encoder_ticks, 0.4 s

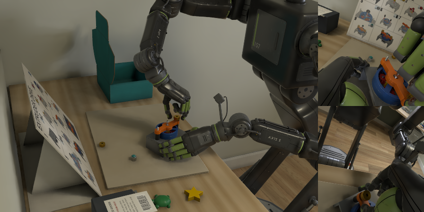R joints 97 9 -120 76 -36 72 70, 401 2 912, 0 1 -100, -91 41 0, 16, tips 15 25 124, 15 68 125, 6 44 74, -10 41 66, -21 40 59. L joints -13 12 -23 120 -4 -38 79, 423 49 848, 41 -74 -54, -88 -48 -1, 96, tips 15 16 121, 22 -111 121, 5 -110 125, -12 -104 122, -28 -104 103. Torso joints 444. Base. Camera 826 994 1529, -30 -83 -48, -95 32 5
3149,2153,685,2907,1640,2867,2841,16,15,25,124,15,68,125,6,44,74,-10,41,66,-21,40,59,1896,2180,1790,3411,2000,1610,2948,96,15,16,121,22,-111,121,5,-110,125,-12,-104,122,-28,-104,103,444,0,0,2048

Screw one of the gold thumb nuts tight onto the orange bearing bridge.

3150,2157,683,2918,1638,2861,2844,15,14,25,124,15,69,126,6,43,74,-10,41,66,-21,40,59,1897,2181,1791,3411,2004,1608,2950,96,13,4,123,19,-97,125,4,-99,126,-11,-101,123,-28,-104,103,444,0,0,2048
